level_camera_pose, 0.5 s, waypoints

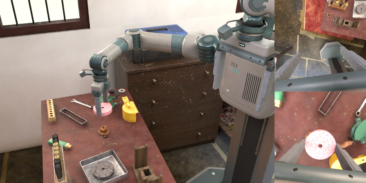R -186 849 1223, 0 100 0, 23 0 97, 91. L 269 426 671, 0 100 0, -61 0 79, 128. Base. Camera 972, -1 52 85, 100 1 0
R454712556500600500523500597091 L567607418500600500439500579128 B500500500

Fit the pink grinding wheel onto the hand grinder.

R452701601500600500524500597081
